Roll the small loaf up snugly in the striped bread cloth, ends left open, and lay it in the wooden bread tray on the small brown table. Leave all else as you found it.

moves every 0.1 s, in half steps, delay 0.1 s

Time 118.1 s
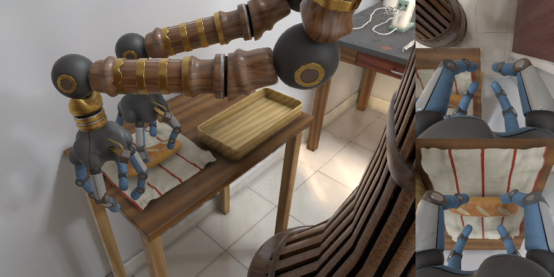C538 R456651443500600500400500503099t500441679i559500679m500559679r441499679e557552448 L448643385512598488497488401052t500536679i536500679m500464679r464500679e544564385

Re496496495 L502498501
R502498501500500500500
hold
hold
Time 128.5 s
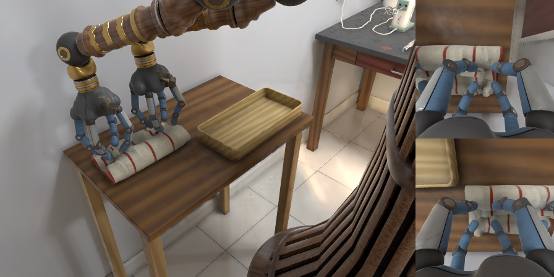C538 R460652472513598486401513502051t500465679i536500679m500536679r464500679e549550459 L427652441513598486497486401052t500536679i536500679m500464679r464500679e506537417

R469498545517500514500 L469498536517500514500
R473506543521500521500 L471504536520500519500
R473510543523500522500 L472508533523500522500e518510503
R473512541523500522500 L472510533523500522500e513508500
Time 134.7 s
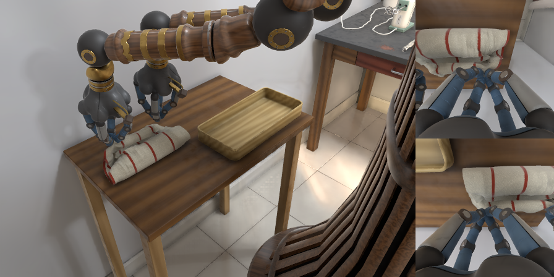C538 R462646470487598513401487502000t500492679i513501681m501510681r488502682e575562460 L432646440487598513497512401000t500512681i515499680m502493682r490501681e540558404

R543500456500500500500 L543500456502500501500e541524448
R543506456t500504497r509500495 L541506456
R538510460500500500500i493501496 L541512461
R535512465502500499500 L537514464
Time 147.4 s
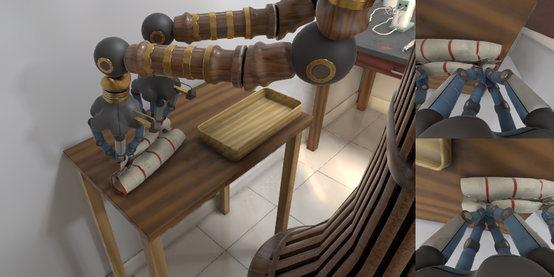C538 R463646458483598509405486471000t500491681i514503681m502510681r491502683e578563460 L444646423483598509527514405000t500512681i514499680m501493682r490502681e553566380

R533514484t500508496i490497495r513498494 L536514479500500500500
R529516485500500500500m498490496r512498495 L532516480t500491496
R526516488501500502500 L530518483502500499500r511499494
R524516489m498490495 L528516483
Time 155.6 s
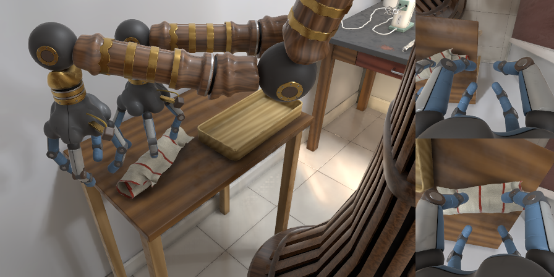C538 R459644437500600500404500473104t500439679i562500679m500562679r439500679e564570447 L435629393500600500506500400060t500540679i539500679m500460679r460500679e539576394

R499502502496500495500t500498500i502500500m500502500r498500500
R493506506493500490500
R488510510491500484500t500498500
R483512511490498480500
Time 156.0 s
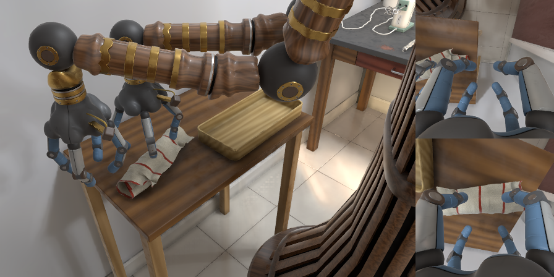C538 R457647438510599495404508473107t500437679i563500679m500563679r437500679e557566446 L435630393500600500506500400060t500540679i539500679m500460679r460500679e539576394

R479514513487498477500
R479516514485500477500
R485518513487500479500
R492520509491500484500
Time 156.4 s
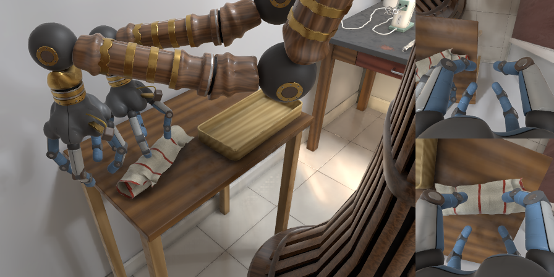C538 R453651440527595485407522471107t500437679i563500679m500564679r437500679e537555449 L435630393500600500506500400060t500540679i539500679m500460679r460500679e539576394

R501520502493500492500
R508522498497500497500
R512524497
R510524497
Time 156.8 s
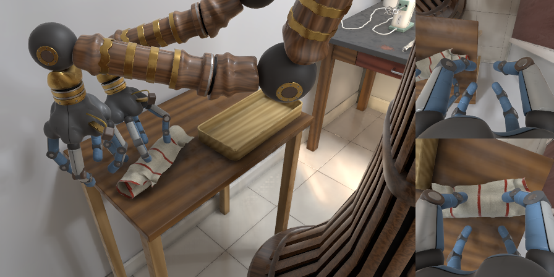C538 R455657440530594483408525470107t500437679i563500679m500564679r437500679e530550453 L435629393500600500506500400060t500540679i539500679m500460679r460500679e539576394

R512524497
R512524497
R512522497
R510518497
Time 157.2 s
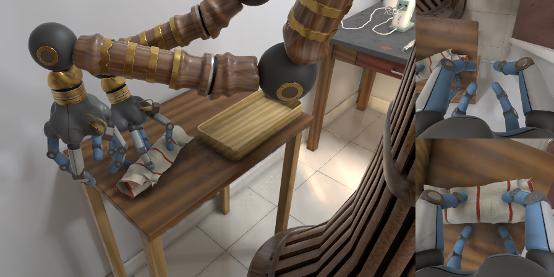C538 R456662439530594483408524470107t500437679i563500679m500564679r437500679e529549454 L435630393500600500506500400060t500540679i539500679m500460679r460500679e539576394

R508510500
hold
Rr499500500
hold
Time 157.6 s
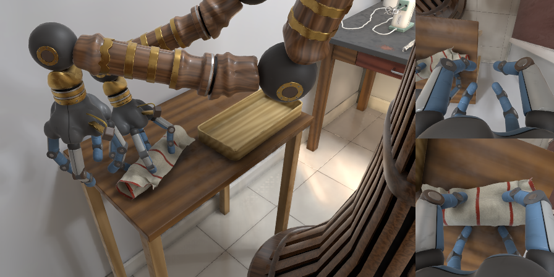C538 R456663438530594484408524470108t500436679i564499679m500563678r437500678e528548455 L435630393500600500506500400060t500540679i539500679m500460679r460500679e539576394

Rr498500500
Rt500503500i497501500m500498500r502500500
Rt500509500i492501500m500492500r508500500
R507502502t500512500i488501500m500488500r511500500
Rt500512500i488500500m500488500r511500500
Rt500513500i488500500m500489501r511500501
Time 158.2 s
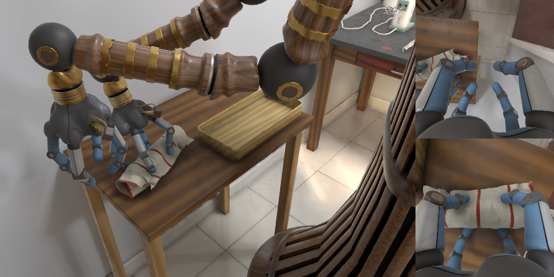C538 R457663438530594484408524470091t500445680i556499679m500555679r444500679e528549455 L435630393500600500506500400060t500540679i539500679m500460679r460500679e539576394

Rt500501499i487501500m500488500r512500500
Rt500506498i495501499m501495499r505499499
Rt500511497i489502497m501489497r511499497
Rt500515496i485503495m502485495r515498495
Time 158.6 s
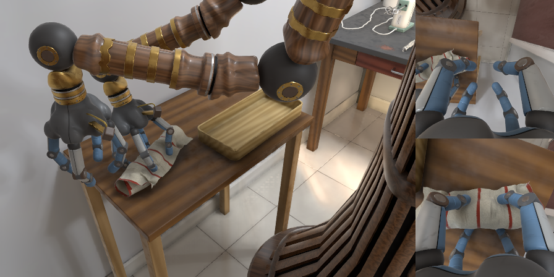C538 R456663438530594483408524470088t500445680i553497680m498553680r446502679e528548455 L435630392500600500506500400060t500540679i539500679m500460679r460500679e539576394

hold
hold
hold
R506500498
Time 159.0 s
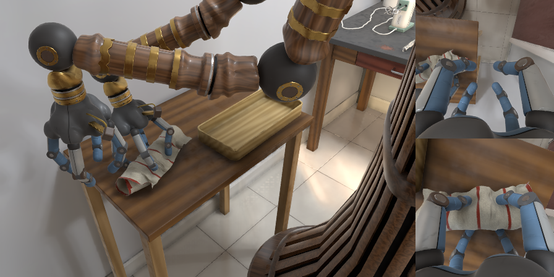C538 R457663438530594483408524470084t500448679i551496678m496551679r447505679e528548455 L435630393500600500506500400060t500540679i539500679m500460679r460500679e539576394

hold
R506502500
hold
R506502500
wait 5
R506500500
R508490500502500506500
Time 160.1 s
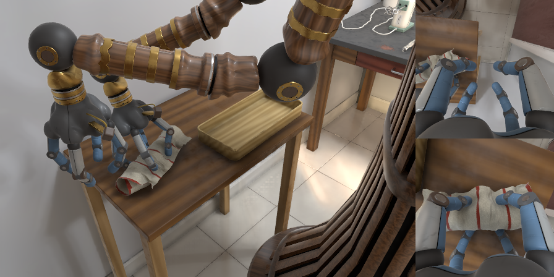C538 R457663438530594483408524470083t500448679i550495678m496551679r448505679e528549455 L435630393500600500506500400060t500540679i539500679m500460679r460500679e539576394

R508478500505500509500
R508472498505500511500
R506470500508500514500
R507476502511502517500
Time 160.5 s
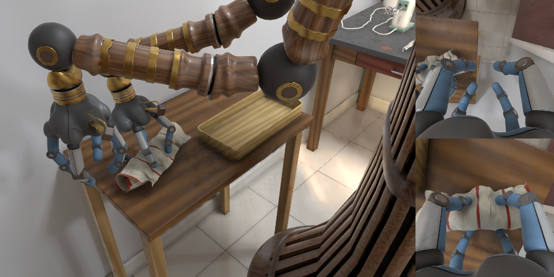C538 R457658438522597488406518471082t500449679i549495678m496551679r448506679e542558449 L435629392500600500506500400060t500540679i539500679m500460679r460500679e539576394

R504480501514504521500
R504484501518506524500
R504488501520508525500e562532490
R507490502520508525500
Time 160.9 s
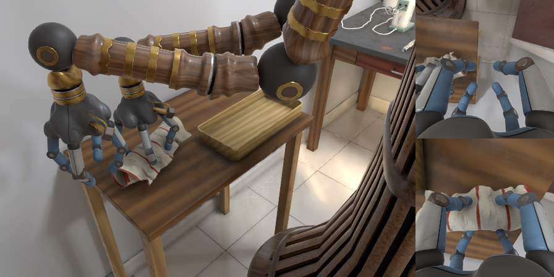C538 R457655439504600501403504477082t500449679i549495678m496551679r448506679e557567447 L435630393500600500506500400060t500540679i539500679m500460679r460500679e539576394

R504490501518506526500
R505492503518506526500
R505494503519508523500
R505494503519508523500
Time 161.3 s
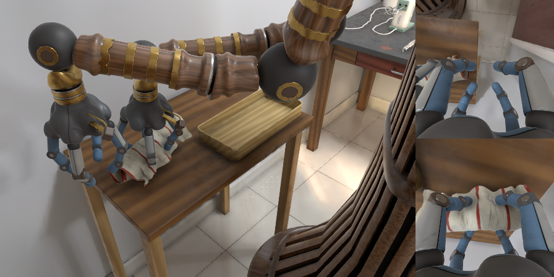C538 R457653440485598515402488482082t500449679i549495678m496550679r448506679e569573449 L435629393500600500506500400060t500540679i539500679m500460679r460500679e538576395

R504492501518506526500
R504492501519506528500
R504494501520508525500
R505494503520508525500
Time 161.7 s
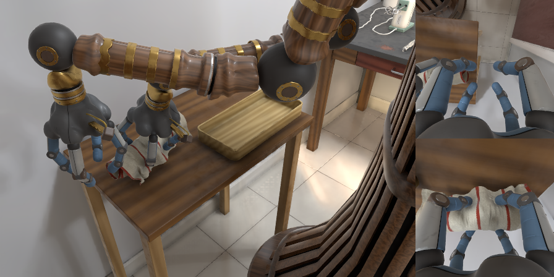C538 R457652440468590531405471484081t500449679i549495678m496550679r448506679e578576452 L435630393500600500506500400060t500540679i539500679m500460679r460500679e538576395

R502494501520508525500
R502494501518508526500
R502494501518506526500
R503494503518506524500
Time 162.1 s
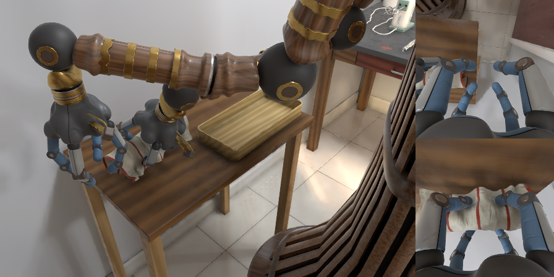C538 R456650441452574547413454484081t500449679i549495678m496550679r448506679e582577453 L435630393500600500506500400060t500540679i539500679m500460679r460500679e538576395

R505496503516506520500
R504496501513504515500
R502496499508502512500
hold
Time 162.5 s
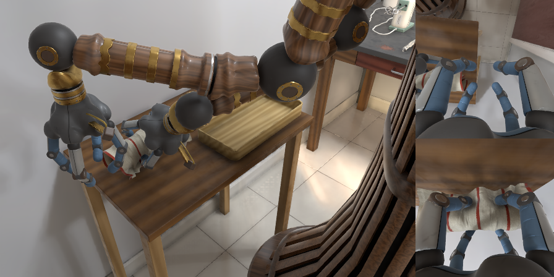C538 R456649441446565554418446482081t500449679i549495678m495550679r448506679e582577452 L435630392500600500506500400060t500540679i539500679m500460679r460500679e538576395

R502498501
hold
hold
R504510501
R504522501
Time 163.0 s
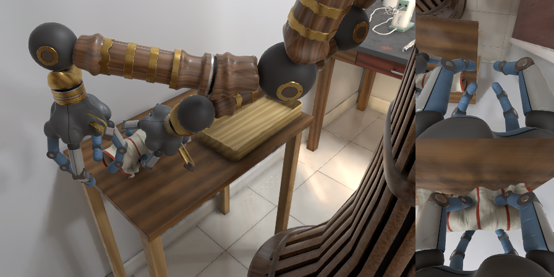C538 R456651441446565554418446483081t500449679i549495678m495550679r448506679e582577452 L435630393500600500506500400060t500540679i539500679m500460679r460500679e538576395

R506526498502500499500
R507524496
R510520491
R514516490
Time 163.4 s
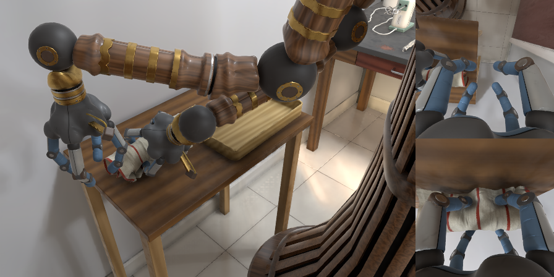C538 R457657440446564554418446482081t500449679i549495678m495550679r448506679e581577451 L435630393500600500506500400060t500540679i539500679m500460679r460500679e538576395

R515514487
R515512487
R515510487
R516508489
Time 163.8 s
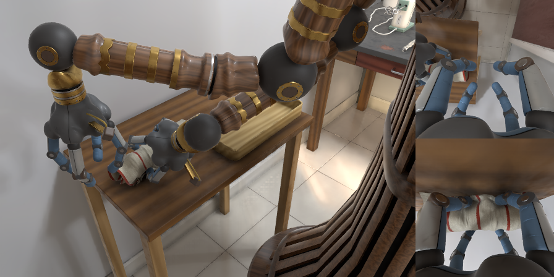C538 R460660437446564554418446482081t500449679i549495678m495550679r448506679e581576450 L435630393500600500506500400060t500540679i539500679m500460679r460500679e538576395

R516506489
R514506490
R509502495
R506500498
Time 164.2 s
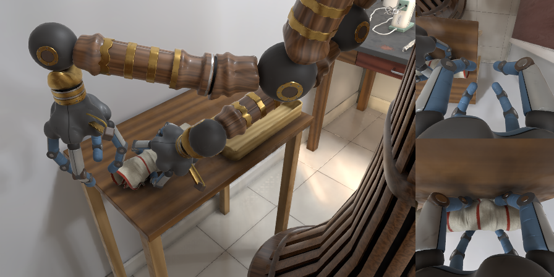C538 R462660435446564554418446482081t500450679i548495678m495550679r448506679e582576450 L435630393500600500506500400060t500540679i539500679m500460679r460500679e538576395

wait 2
R504498499t500510498i490504498m504488497r513496497
R506496498t500503499i497504499m504495498r506496498
R506496498498500499500t500491500i511504501m504508500r494496500
R505494496t500482500i519505501m504517500r485496500
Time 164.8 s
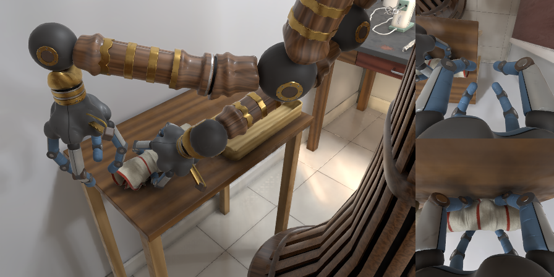C538 R463660435446565554418446482082t500449679i549495678m495551678r448507678e582577450 L435630393500600500506500400060t500540679i539500679m500460679r460500679e538576395

R507496496494500495500t500482501i520504501m505519501r483494501
R508498498491500490500t500483500m502512500
R506502500488500487500t500485500i510500500r495498500
R505504503485500484500t500486500i508499500e501500498 L502498501
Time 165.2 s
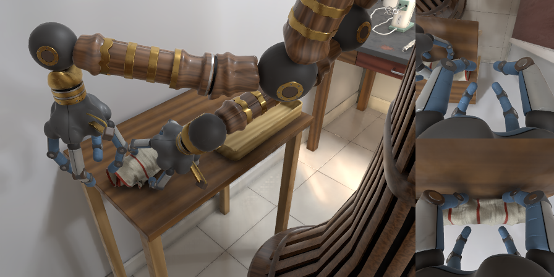C538 R463659433450572549414451485114t500435678i567501679m500569679r431500679e583577451 L436630393500600500506500400060t500540679i539500679m500460679r460500679e538576395

R504506505480500481500t500487501i507499500
R501508504477502480500i506498500
R500510506477502478500t500490501
R498510507477500478500
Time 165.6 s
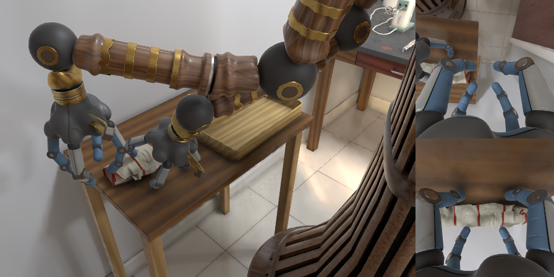C538 R464660433462584539408462492119t500430678i571501679m500569679r431500679e581577450 L436629393500600500506500400060t500540679i539500679m500460679r460500679e538576395

R498508509475500478500t500495501i501498500m500499500r501500500
R498506509474500476500t500505500i493499500m500494500r507500500
R498510513474500474500t500513499i487500499m501489499r514499499
R496514514471500473500t500513499i486500499m502486499r516499499
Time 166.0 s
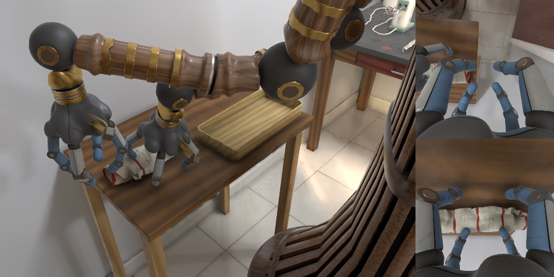C538 R463659433476594524403476497120t500428679i569500679m499568678r429500678e576575449 L436629392500600500506500400060t500540679i539500679m500460679r460500679e538575395

R496520516469500472500t500500501i503500500m501501501r502500501
R498526515468500470500t500496501m501504503r500500503
R501532512468500468500m501507503
R504536513468500468500m501509504r499502505
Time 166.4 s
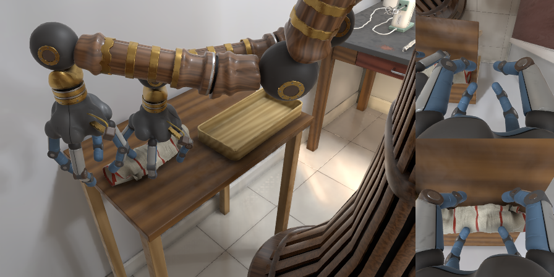C538 R461656434493600507400493500110t500432679i568500678m499562676r432497676e567571447 L436629393500600500506500400060t500540679i539500679m500460679r460500679e538575395

R506542513468498470500m501511504r499504504
R508546512471498471500m502513505r499504505
R509550510474498474500m502514505r499505506
R513554509475498480500m501517505r499507506
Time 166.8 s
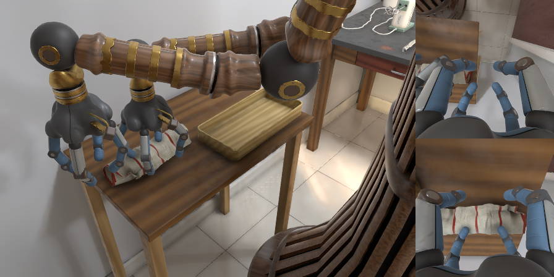C538 R460655435505600496400505500109t500432679i569500678m500560676r433495676e559567446 L436629393500600500506500400060t500540679i539500679m500460679r460500679e538575395

R498502501500500500500m501520505r498508506 L498502501
R498502501502500499500m500522505r496509506
Rm499512501r497504501
Rm499501499r500500498 L504494501
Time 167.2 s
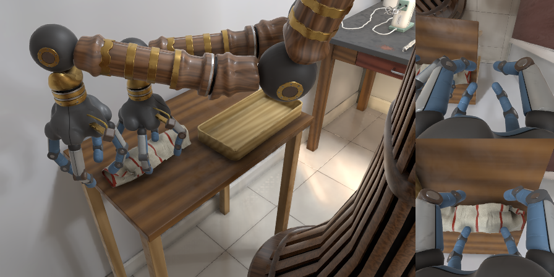C538 R459654434503600499400503501124t500432679i569500678m501575681r431502682e560568446 L435630393500600500506500400060t500540679i539500679m500460679r460500679e538576395

Rm499498499r500499498
R507508504494500495500m499496499r500498498
R507504502m498494499r500498498
R507502502m498493499
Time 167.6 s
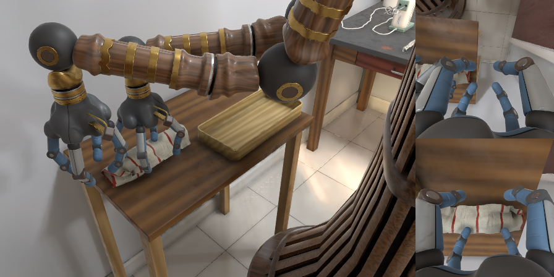C538 R459654434503600496400503500124t500432679i569500678m501576680r430502679e560568446 L436630393500600500506500400060t500540679i539500679m500460679r460500679e539576394

R505502503m499493500r500498499
Rm500494500r500499500
hold
Rm500496500
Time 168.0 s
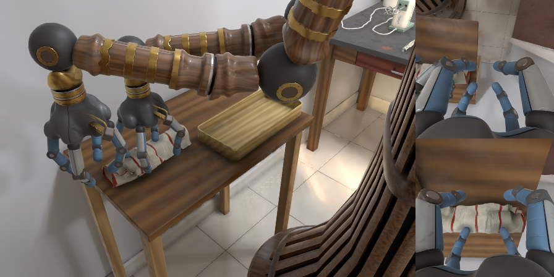C538 R459654434504600496400504500118t500432679i569500678m500569679r431500678e559568446 L435630393500600500506500400060t500540679i539500679m500460679r460500679e539576394

hold
hold
hold
R500492515496502495500t500501499i499500500m500497500r501500500
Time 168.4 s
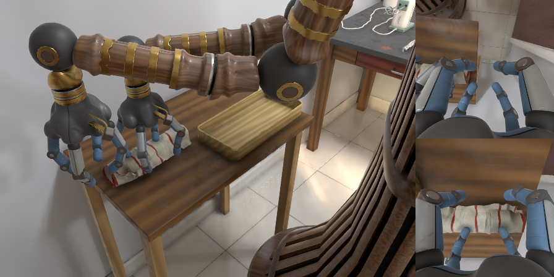C538 R459654435505600495400505500116t500432679i569500678m500568679r431500678e559568446 L435630393500600500506500400060t500540679i539500679m500460679r460500679e539576394

R495480526493502492500t500502499i498500500r502500500
R489476533488502489500t500505500i492500500m500493500r508500500
R484480536486502487500t500508500i487500499m500489499r513500499
R480490539487502485500t500501500i499500500m500499500r501500500
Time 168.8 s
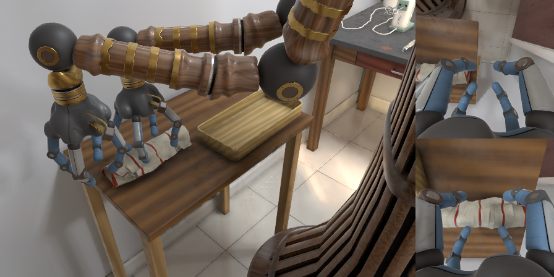C538 R456650442514598486401514501101t500438679i560500678m500559678r440500678e552564448 L435630393500600500506500400060t500540679i539500679m500460679r460500679e539576394

R478496540487502485500t500497500m500505500
R478502540485500486500
R479508535486500487500
R488516522489500493500
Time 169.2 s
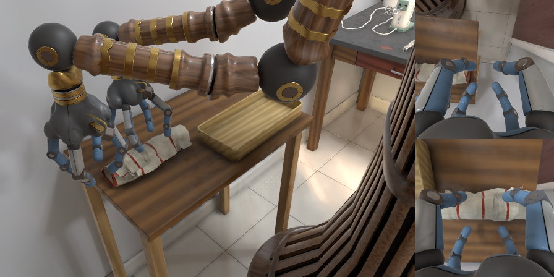C538 R452651449524594477403524500111t500434679i565500678m500565679r435500678e536555454 L435630393500600500506500400060t500540679i539500679m500460679r460500679e539576394

R501524510495500497500
R508528500
R509526495500500500500
R508526493
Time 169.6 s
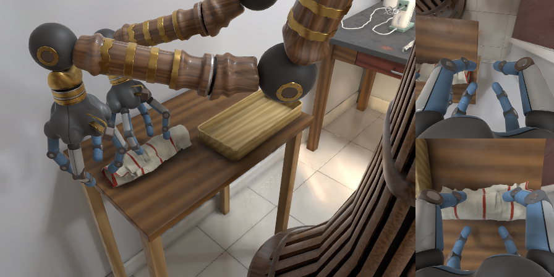C538 R452658449526593474404526499112t500434679i565500678m500565679r435500678e531552458 L436630393500600500506500400060t500540679i539500679m500460679r460500679e539576394

R509526495
R509526495
R509524495
R508512498
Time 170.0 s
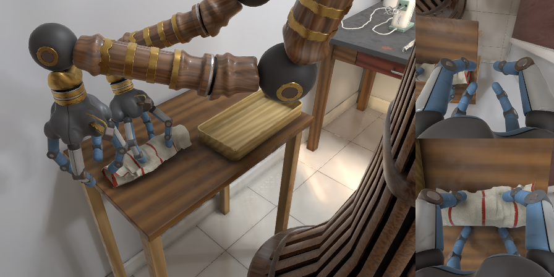C538 R453663448525593475403526499110t500434679i565500678m500564678r435499678e529551460 L435630393500600500506500400060t500540679i539500679m500460679r460500679e539576394

hold
Rm500502501
Rm500503501r499501501
Rt500503500i498500500m500499501r502501500
R508504500t500508500i492500500m500493501r508501500
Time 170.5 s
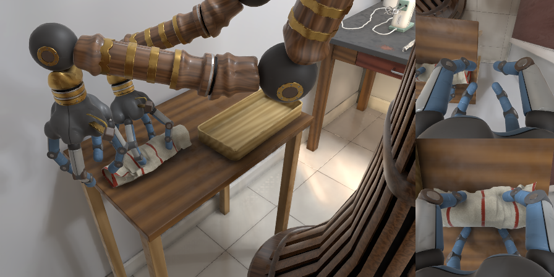C538 R453663448525594475403525499110t500434679i565500678m500564678r435499678e530551460 L435630393500600500506500400060t500540679i539500679m500460679r460500679e539576394

Rt500512500i488500500m500489500r512501500
R510504499t500512500i488500500m500489500r511501500
R510504499t500512500i488500500m499489500r511500500
Ri488501500m499489500r511500500
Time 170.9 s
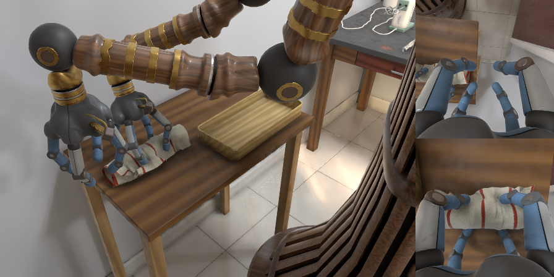C538 R453663447525594475403525499091t500445679i556499679m500555678r444500679e530551460 L435630393500600500506500400060t500540679i539500679m500460679r460500679e539576394

R510504499t500503499i498502499m500499500r502500500
R510506499t500507498i492502498m501493498r509499498
R510508499t500511497i487503496m501488497r514499497
R510508497t500512497i485502497m501485497r516499497
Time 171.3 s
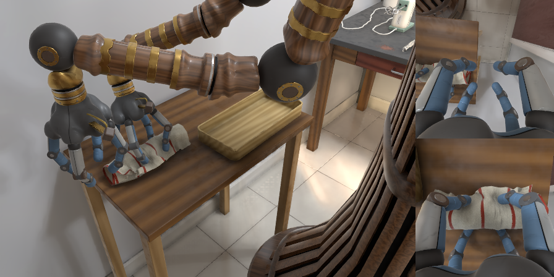C538 R453663447525594475403526499087t500446679i553497679m499553678r445501679e530551460 L436630393500600500506500400060t500540679i539500679m500460679r460500679e539576394

Ri485503496
Rr515498497
Rm503488497
hold
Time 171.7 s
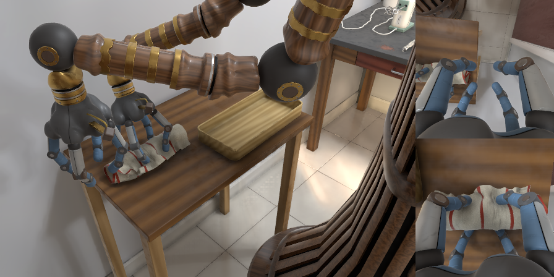C538 R454664447525594475403526499084t500447679i551495678m496551678r447503678e530551460 L436630393500600500506500400060t500540679i539500679m500460679r460500679e539576394

R510504499
R510494499501500502500i488505497
R508480500501500504500
R506466498504500505500
